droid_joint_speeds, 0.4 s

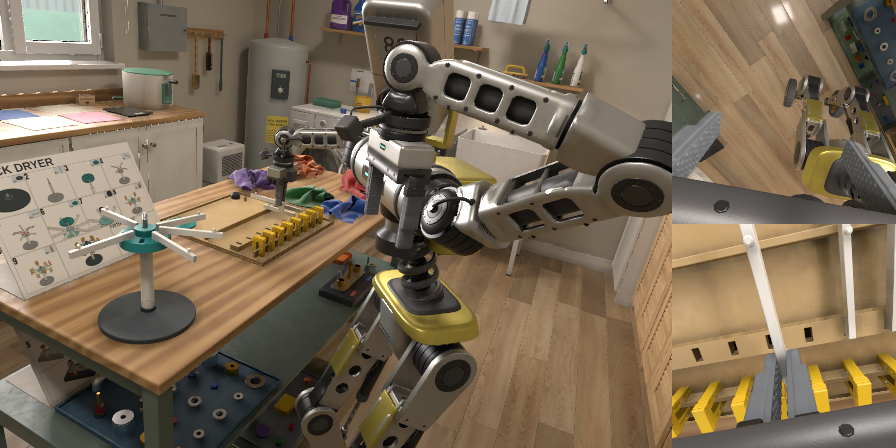R joints 99 124 -105 104 -97 84 24, 166 -592 97, 0 -1 -100, -68 -74 0, 7. L joints 26 124 20 131 -34 101 -136, 199 277 388, 0 0 -100, 0 -100 0, 110. Torso joints 411. Base. Camera 478 857 631, -31 -88 -37, -95 29 11

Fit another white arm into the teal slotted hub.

[0.05, -0.38, 0.12, 0.43, 0.07, 0.23, 0.56, 1.00, 0.00, -0.01, -0.01, 0.02, -0.01, -0.01, 0.01, 0.00, 0.005, 0.000, 0.000, 0.000]
